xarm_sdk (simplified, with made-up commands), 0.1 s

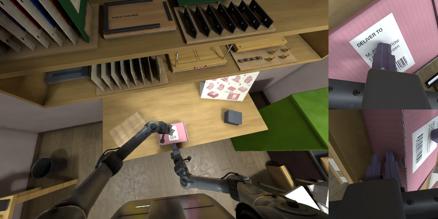R 260 -92 47, 74 6 -66, 66 5 75, 10. L 375 -80 92, 4 -37 -93, -59 -76 28, 0. Base. Head -5 69. Camera 216 -5 1007, 36 -3 -93, -9 -100 0
right.set_servo_cartesian([259.9, -92.4, 47.1, 131.7, -0.1, 94.3])
right.set_gripper_position(90)
left.set_servo_cartesian([374.9, -80.0, 91.5, 163.2, -14.7, -33.2])
left.set_gripper_position(0)
base.move(0.0, 0.0, 0.0)
head.move(-5.0, 68.8)

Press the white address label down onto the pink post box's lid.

right.set_servo_cartesian([261.0, -92.9, 46.2, 131.7, 0.1, 94.3])
right.set_gripper_position(92)
left.set_servo_cartesian([339.9, -80.9, 84.5, 162.5, -13.7, -33.3])
base.move(0.1, -0.1, 0.0)
